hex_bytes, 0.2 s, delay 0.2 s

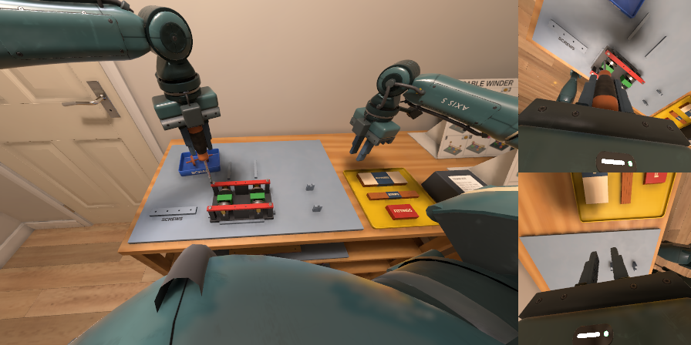R 297 341 397, 1 100 0, 23 -1 -97, 23. L -139 256 323, 0 100 0, 88 0 48, 29. Base. Head -18 47. Camera 498, 0 73 68, 100 0 0

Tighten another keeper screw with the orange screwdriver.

800800800800800800CA78308487FB8007F72A0FFF800800800800800
